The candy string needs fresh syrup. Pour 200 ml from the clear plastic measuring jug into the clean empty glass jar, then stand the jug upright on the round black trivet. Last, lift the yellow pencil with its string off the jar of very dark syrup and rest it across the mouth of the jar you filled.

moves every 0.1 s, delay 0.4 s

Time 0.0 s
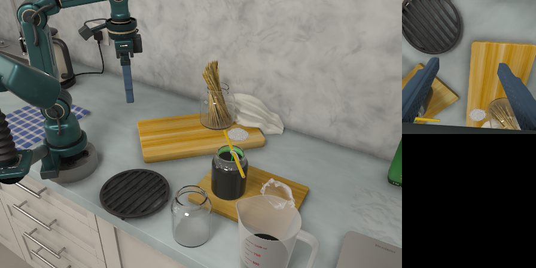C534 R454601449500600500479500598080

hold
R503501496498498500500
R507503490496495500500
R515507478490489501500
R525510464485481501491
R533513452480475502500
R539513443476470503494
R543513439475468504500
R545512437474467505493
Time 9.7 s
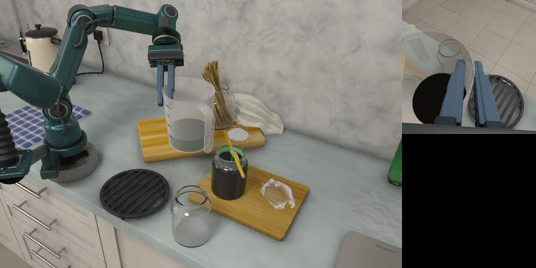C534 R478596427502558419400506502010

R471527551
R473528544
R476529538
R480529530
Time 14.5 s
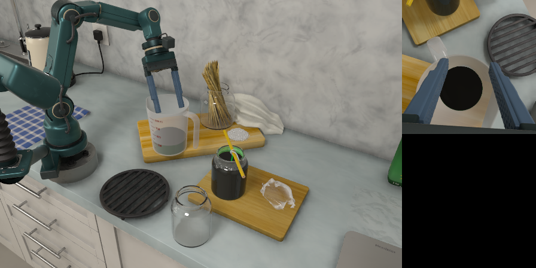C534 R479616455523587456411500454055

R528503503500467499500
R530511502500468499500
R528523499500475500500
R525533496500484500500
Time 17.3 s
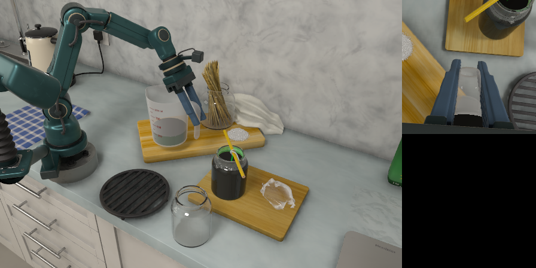C534 R499624453543586474448500415022

R496481460499517500500
R494475447498522498500
R492470437496526498500
R489467431495528497500
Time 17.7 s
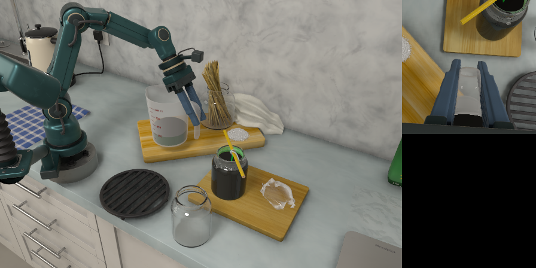C534 R499623451543586472446500416022

R488466428494529496500
R486466427493529496500
R484466427492529496500
R483467427491529496500
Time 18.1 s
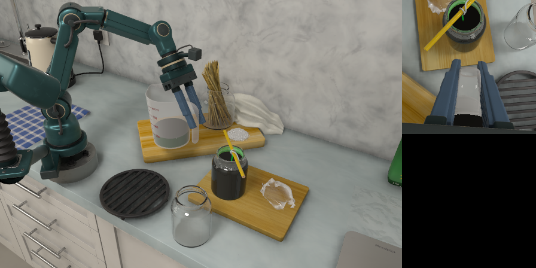C534 R497616435537584461428499430022

R481467427490529496500
R480468427488528497500
R478469427487528497500
R477471426485528498500
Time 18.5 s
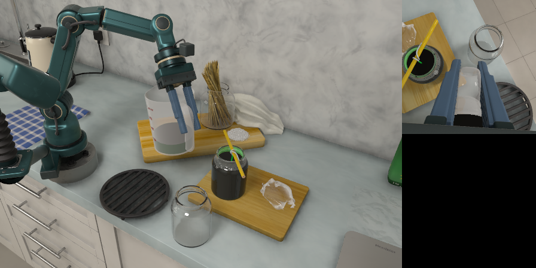C534 R493606412527579445411499455022

R475473426484528499500
R475479428483527500500
R475485431481526501500
R477496435480525503500
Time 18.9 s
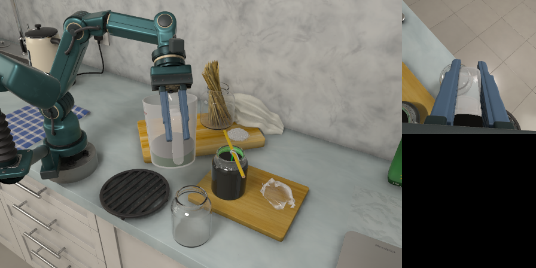C534 R487596390511570429401499484022

R479507441478524504500
R483517450478522506500
R487523460477519507500
R492521474479514508500
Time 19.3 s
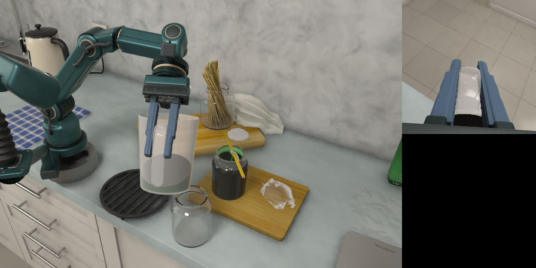C534 R480590367488555417401498513022

R496516486481510507500
R499508495485506506500
R501503500490503504500
hold
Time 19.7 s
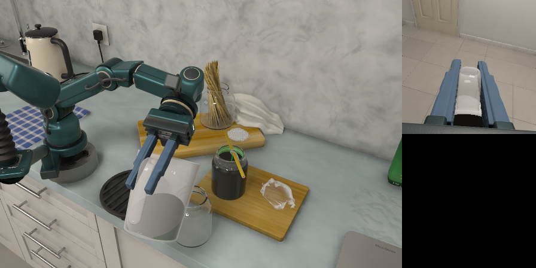C534 R474595352465532412407498536022

hold
R501500501499500500500
hold
hold
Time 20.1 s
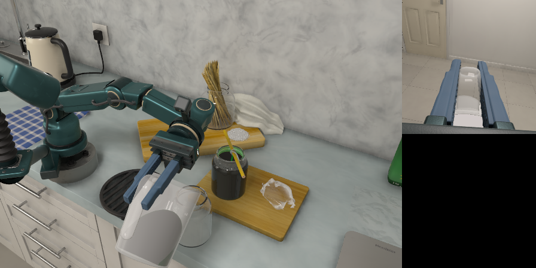C534 R474598349457516411410499543022

hold
R501498502498500500500
R502496505496500501500
R504492510493500503500
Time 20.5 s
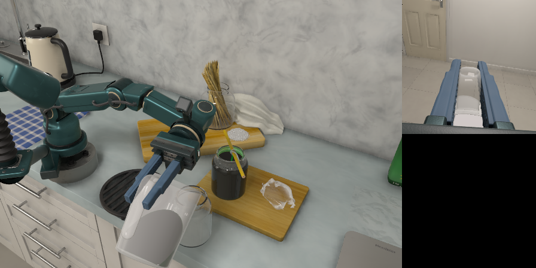C534 R474598350457514411410499543022

R506489514491500504500
R507487516489500505500
R507487516489500505500
R506488514490500505500
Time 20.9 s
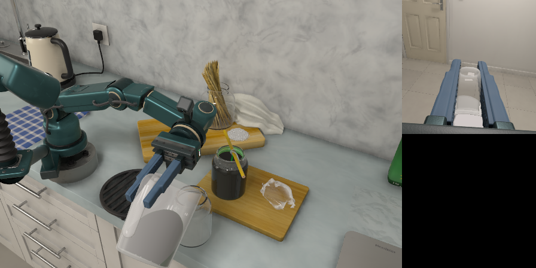C534 R474597350457512410410500543022

R506489512491500504500
R505489510492500503500
R505490509492500503500
R504490509493500503500
